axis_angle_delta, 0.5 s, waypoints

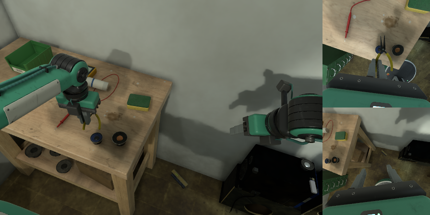R 497 151 218, 35 31 -88, 42 -89 -15, 63. L 406 633 138, 1 0 -100, 19 -98 0, 6. Camera 68 290 707, 64 17 -75, 34 -94 7

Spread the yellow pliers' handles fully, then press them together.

right position: -5.9 7.4 -1.0; rotation: 0.41 -0.66 0.63 31.0; gripper: 2.6
left position: 1.0 -14.5 3.0; rotation: -0.03 0.03 1.00 20.9; gripper: 0.0
